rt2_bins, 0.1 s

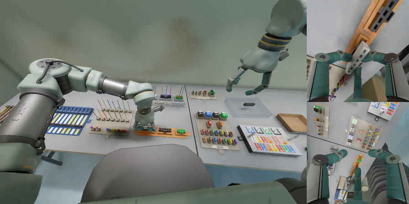R 396 -373 289, 0 0 -100, -93 36 0, 58, tips 0 -37 146, 32 19 147, -32 18 147. L 381 8 48, -5 2 -100, -64 -77 1, 20, tips 0 17 131, 18 -12 131, -14 -8 133. Base. Camera 104 -9 561, 67 -6 -74, -9 -100 0

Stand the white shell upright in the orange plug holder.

0 128 128 128 128 128 128 151 128 128 128 128 128 128 128 128 128 127 128 125 128 128 128 247 128 128 128 128 128 128 128 128 128 128 128 128
